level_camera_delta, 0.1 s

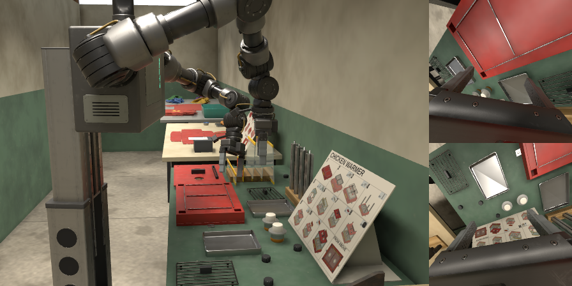R 145 280 1188, 0 100 0, 6 0 100, 110. L 66 418 1505, -9 92 -38, 60 35 72, 110. Base. Camera 566, 0 20 98, 100 0 0

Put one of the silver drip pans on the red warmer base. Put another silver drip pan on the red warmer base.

R500500500 L512505467504524494500 B500500500
